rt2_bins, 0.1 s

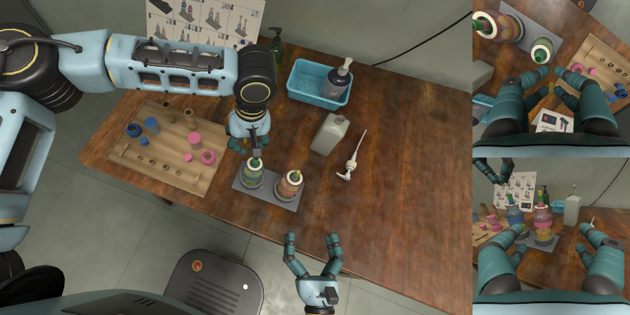R 324 -190 131, 94 33 -7, 33 -94 -1, 81, tips 18 -49 131, 19 49 131, -19 49 131, -19 -49 131. L 466 27 215, -1 1 -100, -46 89 1, 5, tips 19 11 131, 19 -11 131, -19 -11 131, -19 11 131. Base. Camera 211 -41 711, 39 14 -91, 36 -93 1

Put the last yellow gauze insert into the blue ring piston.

0 128 128 128 128 128 128 69 128 128 128 128 128 128 128 128 128 128 128 128 128 125 127 128 128 129 244 128 128 128 128 128 128 128 128 128 128 128 128 128 128 128
